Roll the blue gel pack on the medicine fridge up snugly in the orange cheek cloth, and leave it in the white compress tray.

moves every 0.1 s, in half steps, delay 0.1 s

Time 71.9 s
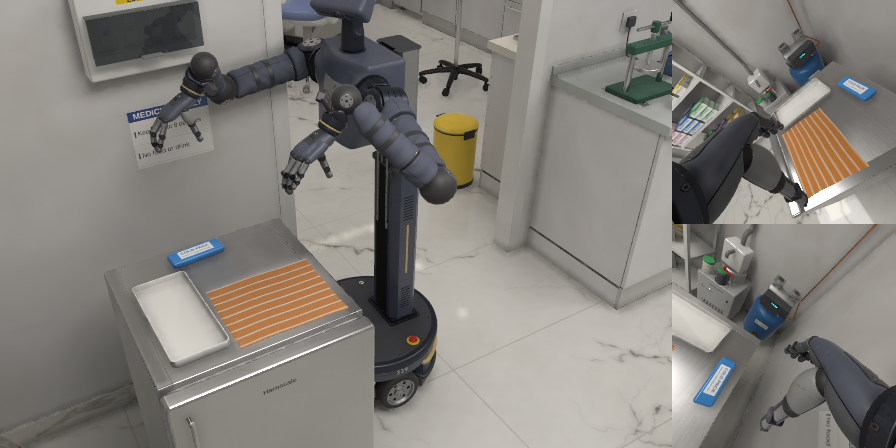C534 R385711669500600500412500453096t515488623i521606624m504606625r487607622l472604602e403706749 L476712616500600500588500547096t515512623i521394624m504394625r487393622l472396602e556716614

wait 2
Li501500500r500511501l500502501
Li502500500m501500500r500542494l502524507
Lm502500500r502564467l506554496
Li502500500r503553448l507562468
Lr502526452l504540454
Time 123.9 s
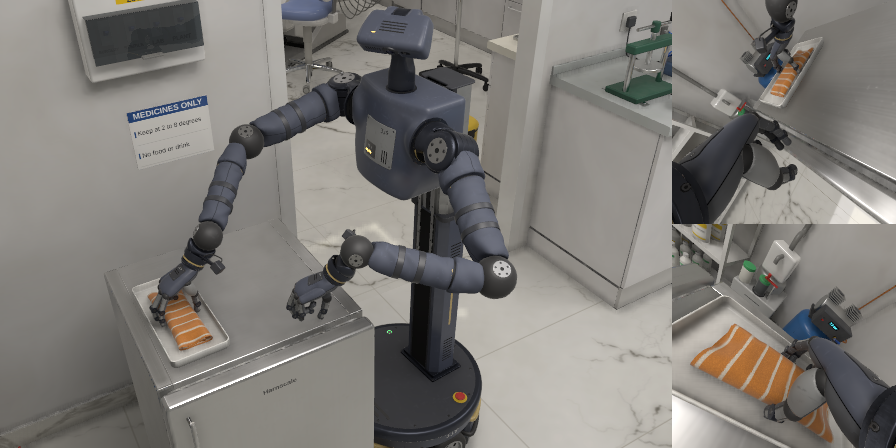C534 R392787579497600498415497447077t515501624i524593625m507593625r490540564l479539556e432710666 L478767554497600500600503497030t515475624i523431626m507431625r490460566l479461559e581736547

Rt500501500r500500501l500500502
R501496503
R501480503
R500462500l501500501
R503448502
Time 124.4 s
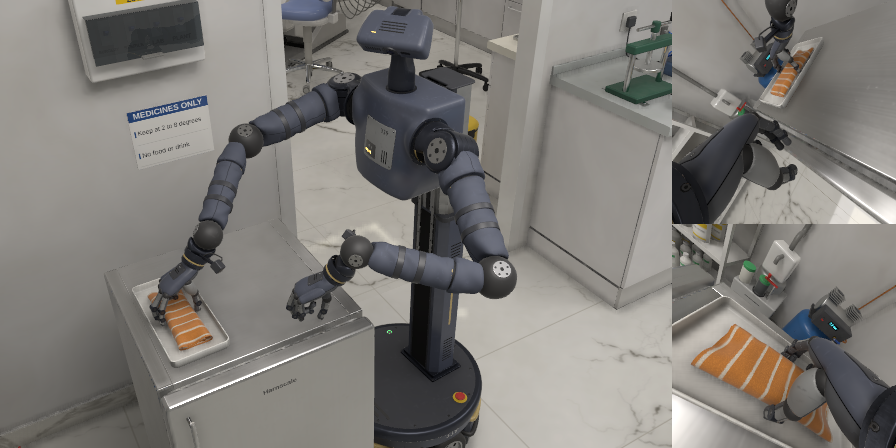C534 R392785579497600499415497448079t515500624i524594625m507594625r490540566l478539559e432709667 L478767554497600500600503497030t515475624i523431626m507431625r490460566l479461559e581736547

R514444508
R533448522e477452535
R554456535e475448541
R568462543
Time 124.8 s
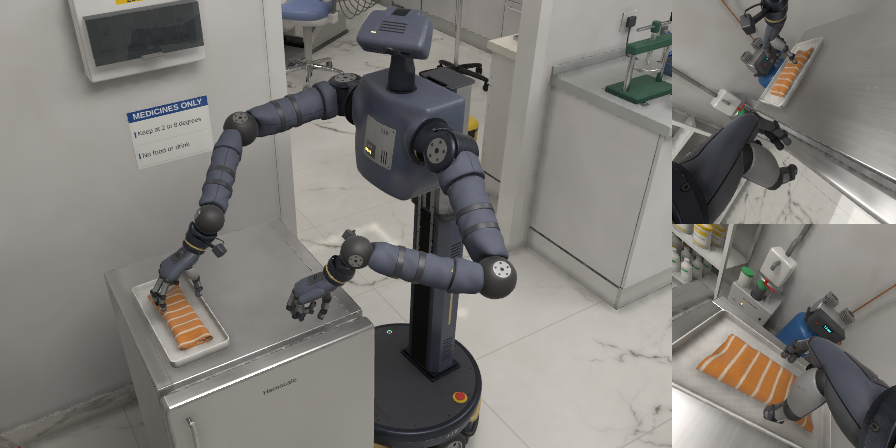C534 R396774581497600498415496447079t515500624i524594625m507594625r490540566l479539559e428701672 L478767554497600501600503497030t515475624i523431626m507431625r490460566l479461559e581736547

R576466548
R578468549
R574468547e488466535
R564474541e494472522
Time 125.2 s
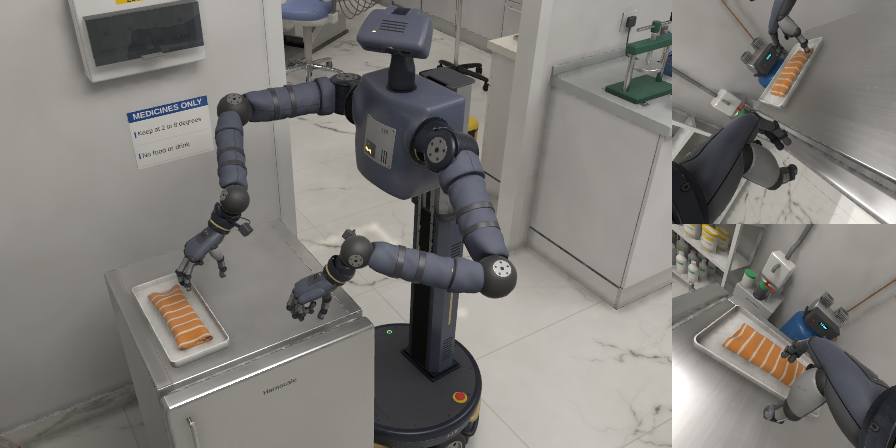C534 R411766591497600498415496448079t515500624i524594625m507594625r490540566l479539559e423693681 L478767554497600500600503497030t515475624i523431626m507431625r490460566l479461559e581735547

R549482532e496478519
R527490517
hold
hold
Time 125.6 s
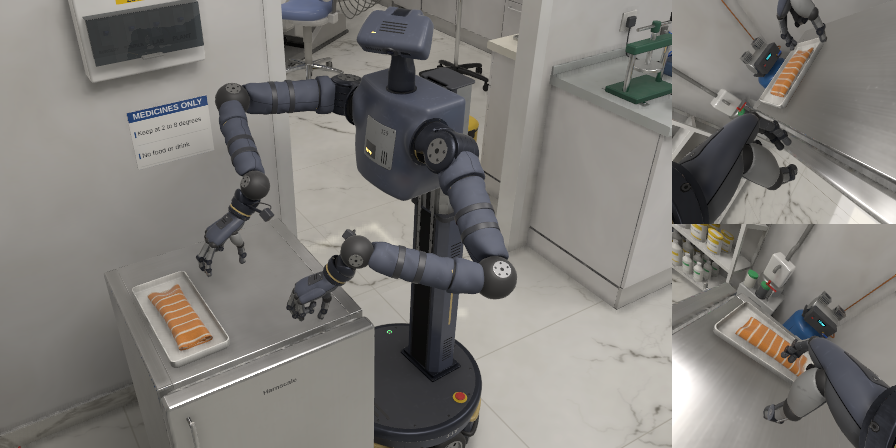C534 R422762597497600498415496447079t515500624i524594625m507594625r490540566l479539559e422688685 L478767554497600500600503497030t515475624i523431626m507431625r490460566l479461559e581736547

hold
hold
R502500501
hold
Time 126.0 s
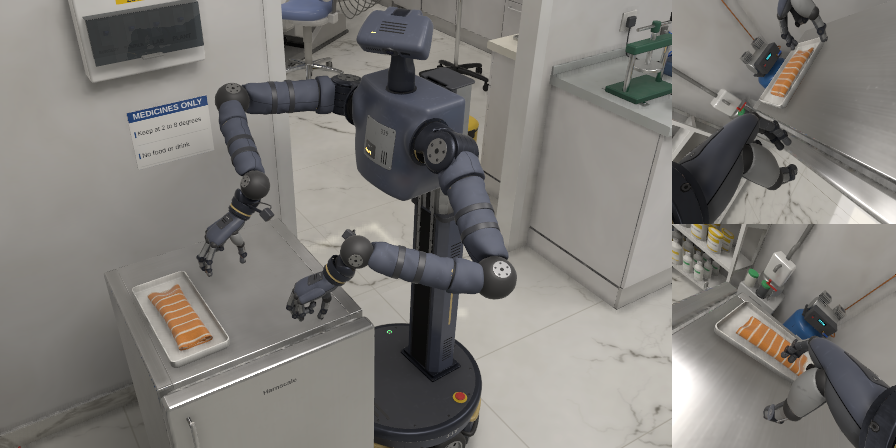C534 R422762597497600498415497448079t515500624i524594625m507594625r490540566l479539559e423688685 L478767554497600500600503497030t515475624i523431626m507431625r490460566l479461559e581736547

hold
hold
hold
hold
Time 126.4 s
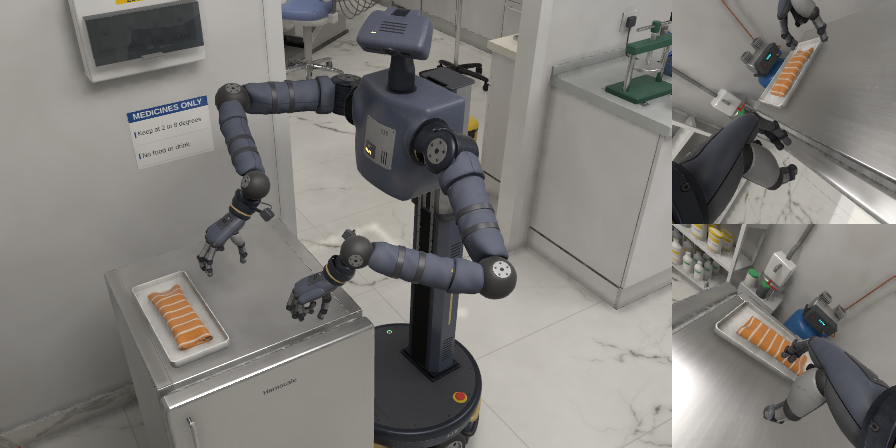C534 R422762597497600498415497447079t515500624i524594625m507594625r490540566l479539559e423688685 L478767554497600500600503497030t515475624i523431626m507431625r490460566l479461559e581736547

hold
hold
hold
hold
